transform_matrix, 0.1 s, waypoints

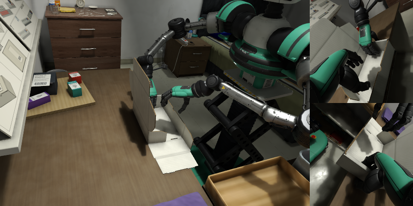R 478 -130 785, 3 -9 -100, -1 100 -9, 31, tips 15 24 124, 21 69 125, 4 69 125, -12 70 121, -28 72 109. L 428 22 874, 19 -11 -97, -67 71 -22, 57, tips 15 -11 124, 21 -83 126, 4 -83 125, -12 -83 121, -28 -85 109. Base. Camera 823 692 1402, -34 -75 -56, -93 34 11
right matrix: -1.000 -0.009 0.028 0.478 -0.011 0.996 -0.088 -0.130 -0.027 -0.089 -0.996 0.785; gripper: 0.031; thumb: 0.015 0.024 0.124; index: 0.021 0.069 0.125; middle: 0.004 0.069 0.125; ring: -0.012 0.070 0.121; little: -0.028 0.072 0.109
left matrix: -0.718 -0.668 0.195 0.428 -0.693 0.712 -0.112 0.022 -0.064 -0.215 -0.974 0.874; gripper: 0.057; thumb: 0.015 -0.011 0.124; index: 0.021 -0.083 0.126; middle: 0.004 -0.083 0.125; ring: -0.012 -0.083 0.121; little: -0.028 -0.085 0.109
base: 0.000 0.000 0.000

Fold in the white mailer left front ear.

right matrix: -1.000 -0.003 0.030 0.475 -0.006 0.996 -0.088 -0.129 -0.029 -0.088 -0.996 0.780; index: 0.021 0.071 0.125; middle: 0.004 0.070 0.125; ring: -0.012 0.069 0.121
left matrix: -0.787 -0.594 0.164 0.433 -0.615 0.774 -0.148 0.072 -0.039 -0.218 -0.975 0.875; gripper: 0.058; thumb: 0.015 -0.010 0.124
